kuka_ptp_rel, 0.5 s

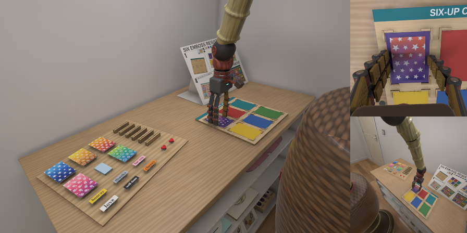R joints 27 33 53 67 1 26 -26, 544 -260 30, 1 1 -100, -5 -100 -1, 70. Torso joints 410. Base. Camera 118 435 489, 61 -62 -49, -73 -68 -5

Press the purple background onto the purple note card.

PTP_REL {A1 3.51, A2 1.90, A3 -1.93, A4 -2.13, A5 -0.95, A6 2.46, A7 -2.67}
